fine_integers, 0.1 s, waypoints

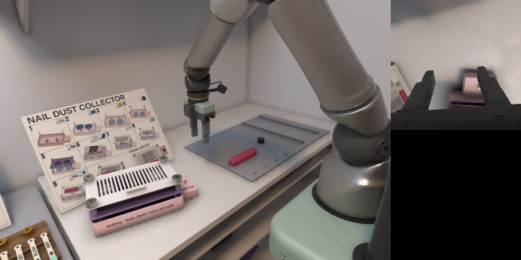R 469 89 149, 0 0 -100, -99 14 0, 55. Base. Camera -107 587 492, 71 -59 -39, -66 -75 -5
46881,8915,14857,-20545,23725,-52,5530,0,0,0

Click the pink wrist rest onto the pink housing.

44381,98,14442,-21644,22841,-30,5530,0,63,1
